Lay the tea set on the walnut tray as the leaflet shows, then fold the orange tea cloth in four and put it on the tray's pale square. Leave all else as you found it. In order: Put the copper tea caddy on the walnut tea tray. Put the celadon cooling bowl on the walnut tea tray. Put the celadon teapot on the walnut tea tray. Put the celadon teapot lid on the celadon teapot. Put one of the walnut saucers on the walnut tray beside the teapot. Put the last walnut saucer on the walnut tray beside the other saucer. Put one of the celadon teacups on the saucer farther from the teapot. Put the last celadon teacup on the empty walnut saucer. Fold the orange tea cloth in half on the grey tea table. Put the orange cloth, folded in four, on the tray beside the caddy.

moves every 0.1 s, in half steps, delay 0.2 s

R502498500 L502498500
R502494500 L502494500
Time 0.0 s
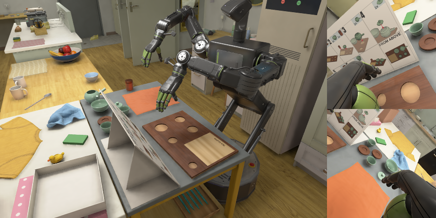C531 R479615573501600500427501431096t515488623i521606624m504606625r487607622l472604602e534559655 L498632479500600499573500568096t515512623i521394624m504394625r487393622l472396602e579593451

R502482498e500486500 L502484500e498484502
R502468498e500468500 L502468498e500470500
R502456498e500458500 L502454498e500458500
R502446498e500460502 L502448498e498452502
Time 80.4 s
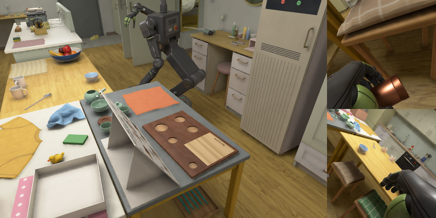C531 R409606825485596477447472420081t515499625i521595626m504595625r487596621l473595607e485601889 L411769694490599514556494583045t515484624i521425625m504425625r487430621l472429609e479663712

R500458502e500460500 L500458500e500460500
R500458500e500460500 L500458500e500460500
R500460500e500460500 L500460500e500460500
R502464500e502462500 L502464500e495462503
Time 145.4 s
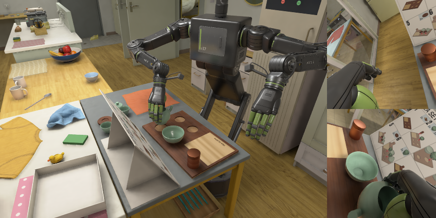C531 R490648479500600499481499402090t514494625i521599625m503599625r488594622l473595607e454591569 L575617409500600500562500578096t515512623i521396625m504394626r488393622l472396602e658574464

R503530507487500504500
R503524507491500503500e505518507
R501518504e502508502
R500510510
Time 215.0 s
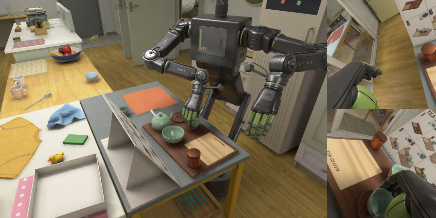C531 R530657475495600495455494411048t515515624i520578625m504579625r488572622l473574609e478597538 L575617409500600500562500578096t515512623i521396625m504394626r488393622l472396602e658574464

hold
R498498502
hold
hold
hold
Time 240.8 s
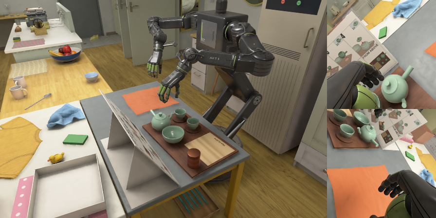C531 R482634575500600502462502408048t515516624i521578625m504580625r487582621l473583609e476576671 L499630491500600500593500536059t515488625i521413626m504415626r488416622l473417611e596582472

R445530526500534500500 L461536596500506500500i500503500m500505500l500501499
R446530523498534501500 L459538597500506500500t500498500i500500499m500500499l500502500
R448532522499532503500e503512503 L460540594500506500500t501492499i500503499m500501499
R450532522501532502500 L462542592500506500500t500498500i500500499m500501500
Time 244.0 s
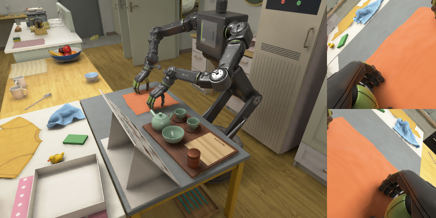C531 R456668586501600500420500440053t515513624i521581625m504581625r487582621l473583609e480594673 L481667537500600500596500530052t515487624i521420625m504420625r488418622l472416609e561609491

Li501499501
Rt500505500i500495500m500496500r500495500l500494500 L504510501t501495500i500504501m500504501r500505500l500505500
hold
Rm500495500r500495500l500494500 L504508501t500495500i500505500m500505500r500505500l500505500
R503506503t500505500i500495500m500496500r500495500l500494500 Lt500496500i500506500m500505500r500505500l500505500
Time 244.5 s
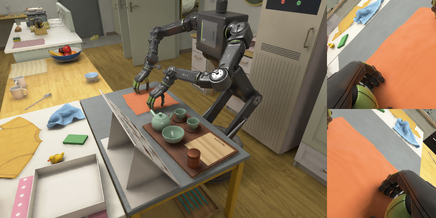C531 R456668585501600500420500440051t515513624i521579625m504579625r487579621l473580609e480594673 L481667537499600500596501530049t515486624i521421626m504422625r488421622l472419609e561609491

Rm500496500r500495500l500494500 Lt500496500m500505500r500506500l500505500
Rt501500500i500496500m500496500r500495500l500494500 Lt500496500i500506500m500505500r500506500l500505500
Ri500496500m500496500r500495500l500495500 Lt500496500i501506500m500505500r500506500l500505500
Ri500496500m500496500r500495500l500495500 L506508500t500496500i501506500m500505500r500506500l500505500
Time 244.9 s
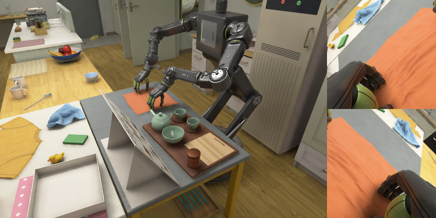C531 R456668586501600500420501440044t515515624i521574625m504574625r487573621l473572609e480594673 L481667537499600500596501529040t515481624i520424626m504427625r488427622l472425609e561609491

Ri500496500m500496500r500495500l500495500 Lt500496500i500506500m500505500r500506500l500505500
R503508503i500496500m500496500r500495500l500495500 Lt500495500i500507500m500505500r500506500l500505500
Ri500496500m500496500r500495500l500495500 Lt500495500i500507500m500505500r500506500l500505500
Ri500496500m500496500r500495500l500496500 Lt500495500i500508499m500505500r500506500l501505500
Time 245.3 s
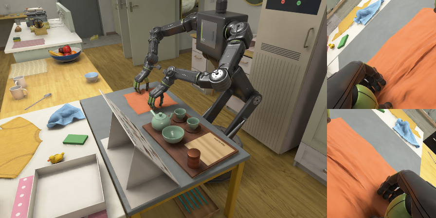C531 R456668585501600500420500440041t515514624i521571625m504568625r487566621l472565609e480594673 L481667537499600500596501529030t515477624i521429626m504434625r488436622l472432609e561609491

Ri500501500m500496500r500495500l500496500 L506508500t500495500i500508499m500505500r500506500l501505500
R505508503i500501500m500496500r500495500l500496500 Lt500495500i500508499m500505500r500506500l500505500
Rm500496500r500495500l500496500 Lt500495500m500505500r500506499l500505500
Rm500496500r500495500l500496500 Lt500494500i500505500m500505500r500506499l500505500
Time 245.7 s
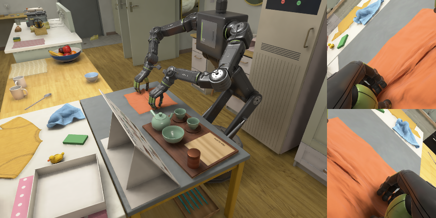C531 R456668585501600500420500440038t515514624i521570625m504564625r487561622l472561609e480594673 L481667537500600500596500529019t515472625i521436625m504440625r488442622l473438609e561609491

Rm500496500r500495500l500495500 Lt500493500i500505500m500505500r500506500l500505500
Rm500496500r500495500l500495500 Lt500492499i500505500m500506500l500505500
Rm500496500r500495500l500495500 Lt500491499i500506500m500506500r500505500l500505500
Rm500496500r500495500l500495500 L504506499t500497499i500506500m500506500l500506500
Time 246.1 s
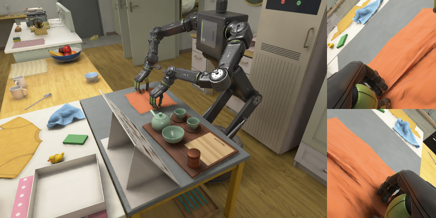C531 R456668585501600500420500440036t515514624i521570625m504560625r487554622l472555609e480594673 L481667537500600500596500529010t515469625i522442626m504445626r488449622l472444609e561609491

Rt500505500m500501500r500497500l500497500 Li500506500m500505500
Rt502522497i500492499m500497499r500509500l501510500 Lt500502500i499506499
Rt504539489i499484495m501492496r500509500 L506508500t500498500i499503499m500501499
R503506503t505547481i499477492m501487495r500507500l501508500 Lt502480494i499509496m501505497
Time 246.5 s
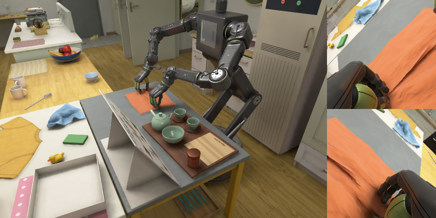C531 R456668585501600500420500440034t514515624i521569625m504559625r487550622l472550609e480594673 L481667537500600500596500529000t515465624i522448626m504452626r488453622l472450609e561609491

Rt504534484i499480493m501488496r500499500l500499500 Lt504465484i498518491m501509495
R503502501t503523488m500489496r500496500l500496500 Lt507456474i498523487m502513492
R501506502t503522488i500482493m500488496r500495500l500495500
Rt503524487i500480492m500487495r500495500l500495500 Lm503513493
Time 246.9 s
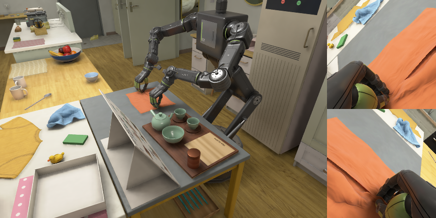C531 R456668586501600500420500440000t517544618i520558623m505552623r487557622l473558609e480595673 L481667537500600500596500529000t515461624i521451625m503452625r488453622l472451609e561609491

Rt503525486i499479491m501487495r500495500l500495500 Lt506459475i497524487
Rt502526486i497479491m502487495r500496500l500496500 L505508496
Rt502524486i493480492m502490496r500496500l500496500
Rt502524486i494478491m501490496
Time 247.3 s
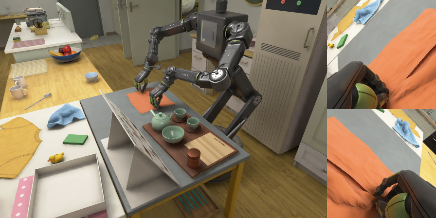C531 R456668586500600500420500440000t519547618i527556624m504545622r487551622l472552609e481595673 L481667537500600500596500529000t516460624i521451625m504452626r488453621l472451609e561609491

Rt503524486i498474489 L504508499
R503508503t503525485
Rt503526484i497474488
Ri498473488
Rt503526484
hold
Rt503527483i497472487
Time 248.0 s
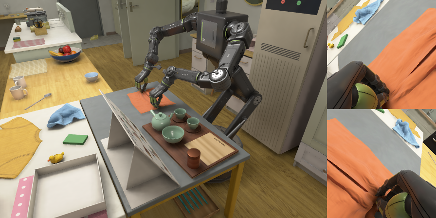C531 R456668585500600499420500440000t517548619i522558626m504543624r487547622l472549609e480595673 L481667537500600500596500529000t516460624i522451625m504452626r488453621l472451609e561609491

hold
R504502505 L506500500
R508488506t503527483 L509486501
R513466507 L512464505
R517440507 L518440509
R524424511500498500500 L525424513500500500500
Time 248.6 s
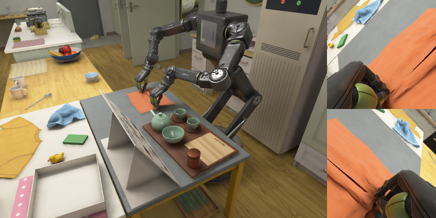C531 R456667586501600500420501440000t518549619i523558626m504543624r487547622l472549609e481594674 L482666537501600500596499529000t516456622i522451625m504451627r488453622l472451609e561608491

R534418516e500458525 L534418516e495468485
R545420522e502460527 L545424522e496470487
R554428525e507468529 L552430526e497476490
R557440528e509476529 L555442529
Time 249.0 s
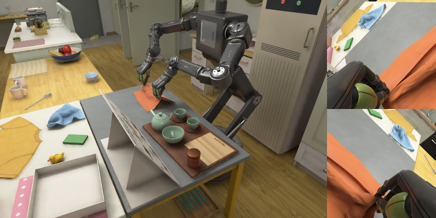C531 R461652588501600500421501439000t518549619i523558626m504543624r487547622l472549609e480587679 L487652540501600500596499530000t516455622i522450625m504451627r488453622l472451609e561603488

R555452527e508480527 L553454528
R545466522e507486521 L545468522
R532476515 L533478517
R519486509 L520486510
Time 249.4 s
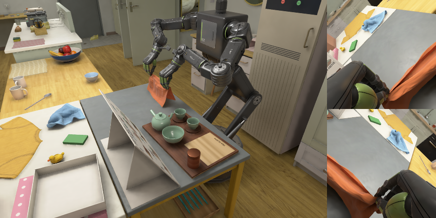C531 R473639594501600500420501439000t518549619i523558626m504543624r487547622l472549609e482582685 L498639545500600500595500530000t516455622i522450625m504451627r488453622l472451609e560600486

R509494503 L510494505
hold
hold
hold
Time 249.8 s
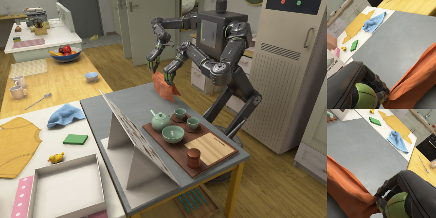C531 R477636596501600500420501439000t518549619i523558626m504543624r487547622l472549609e483580687 L502636548501600500595499530000t516455622i522450625m504451627r488453622l472451609e560599487

L502498499
hold
hold
hold
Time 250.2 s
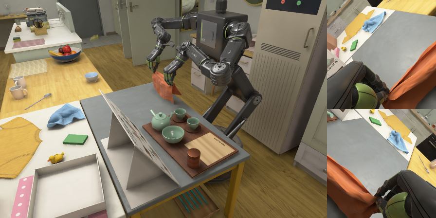C531 R477636596501600500421501439000t518549619i523558626m504543624r487547622l472549609e483580687 L502636548501600500595499530000t516455622i522450625m504451627r488453622l472451609e560599487

hold
hold
hold
hold
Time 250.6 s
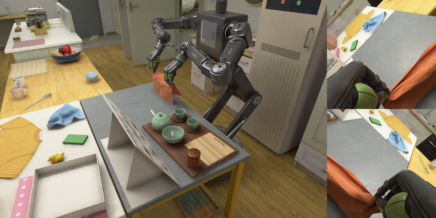C531 R477636596501600500421501439000t518549619i523558626m504543624r487547622l472549609e483580687 L502636548501600500595499530000t516455622i522450625m504451627r488453622l472451609e560599487

hold
hold
hold
hold
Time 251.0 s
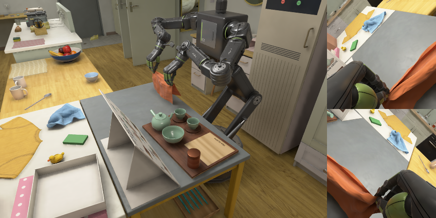C531 R477636596501600500421501439000t518549619i523558626m504543624r487547622l472549609e483580687 L502636548501600500595499530000t516455622i522450625m504451627r488453622l472451609e560599486

R489504493501502497500 L489506493501500497500
R474514485502502493500 L474516485504500492500
R457526478505500488500 L459528477507500489500
R447534472508500487500 L449534472508500487500
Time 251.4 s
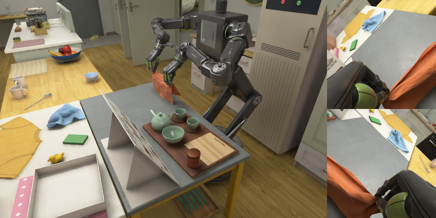C531 R476637595503600501420503440000t518549619i523558626m504543624r487547622l472549609e483580686 L501637547502600501595497530000t516455622i522450625m504451627r488453622l472451609e560599486

R442542468510500484500 L444542469509500482500
R442548468509500481500e481508447 L442548468510500480500
R442554470510500478500 L442554470512500479500
R442556470512500477500t503527483 L442558470512500479500
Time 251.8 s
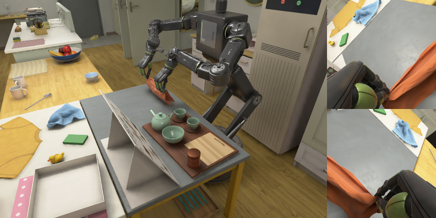C531 R464646589515599507421516440000t518549619i523558626m504543624r487547622l472549609e479582679 L490646541515599507594484529000t516455622i522450625m504450627r488453622l472451609e559600488

R443560472512500477500 L445560471512500479500
R443558472510500480500i496471486 L445558471512500479500
R448550474511502482500 L448548474511500482500
R453540477510502484500 L455538476508500485500
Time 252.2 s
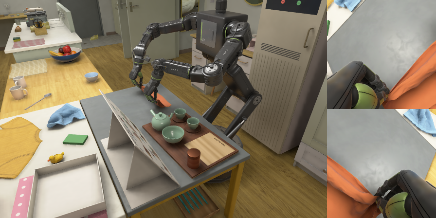C531 R451660582534593516427537443000t518550619i523559627m504544624r487547622l472549609e476588660 L476661534534593517589463526000t516455622i522450626m504450627r488453622l472451609e550603496

R463526482505500490500 L466524479505500488500
R474514489505500494500 L474512485504498492500
R486504496503500497500 L487504493
L497500497
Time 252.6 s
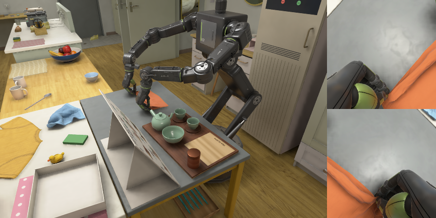C531 R443666578543588521431546445000t518550619i523558627m504544624r487547622l472549609e476591648 L468667530543588521585453524000t516455622i522450626m504450627r488453622l472451609e543603503

hold
hold
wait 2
R498502501t502522487i497475489m501495496r500503500l499503501 Lt504469481i497520489m501512492r499497501l499498501
Rt499500499i498494497m500512501r499512501l497512502 L500500500t501491494i499501498m500494498r499488502l497489502
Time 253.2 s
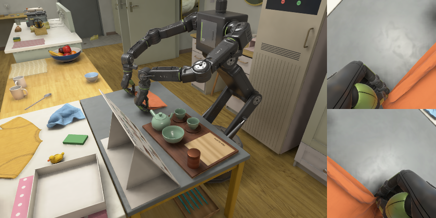C531 R442666578544587522431548445000t518550619i523558627m504544624r487547622l472549609e476592644 L467667530543588522585453524000t516455622i522450626m504450627r488453622l472451609e541603505

R496502501t498473505i499514499m499528503r499530502l498524502 L497500499t499520502i501477502m500479500r499471501l497474501
R494502502t497463505i500518499m499532502r500529500l501530499 L495496497t498534503i500473500m500472499r500473500l501470499
R484494495501500502500t497457505i500520499m501531502 L484490490500502500500t499538503i500478500m500472500r499479500
R473486487499496503500t499479501i499522499m501517500r500515499 L474486485501506502500t500520501i499478498m500479499r501488499
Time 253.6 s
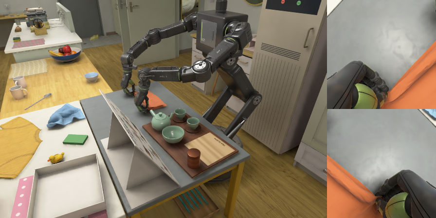C531 R441666577543587522431548445006t517540621i522562625m503559625r487564623l469566612e476592643 L467667529543588522585453524005t516461622i522441626m504441625r487438622l469433611e541603505

R473472487495486504500t500494500i498519498m501516500r501512499l501504499 L474472485501514504500t500505500i499483498m500482499r501488499l502496499
R485456492491478505500t500502500i498514498m500511500r501507499 L483458493502522508500i499490499m500487499r501493499e493474492
R499448498490472507500i500501500m500502500r500501500e492476521 L493450498504528511500i500501501m500499501r500497500
R511452503488468510500i501493502m500496501r500498501 L501454502502532514500i500505501m500506501r500501500
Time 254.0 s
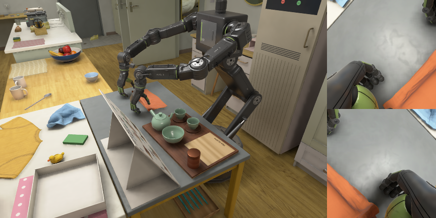C531 R436661575540589522436544437061t515511624i520589624m504585625r488584621l472583609e476590640 L461661527542589518588455515060t515488625i521414624m504412624r488417621l473417609e537598507

R520466504488468508500t500501500i501492502r500497501 L502466508504532513500i500505501m500508502r500502500
R527484506490468507500i500494501 L503484510504532511500m500505501
R530492507490468507500r500499500 L501494510504532511500
R532496507488468508500i500499500 L501496510504532513500
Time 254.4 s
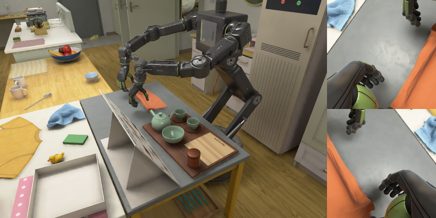C531 R438654575530593523449535422055t515512624i521582625m504582625r488582622l472583609e475587646 L460654527538592512593463495054t515487625i521419625m504418625r488418621l473417609e539596503

R536496508487466506500 L503494510504532513500
R536496508487466506500 L505494511504532511500
R534494508488468508500 L504494511502532514500
R534496508490468507500 L503496510502532514500
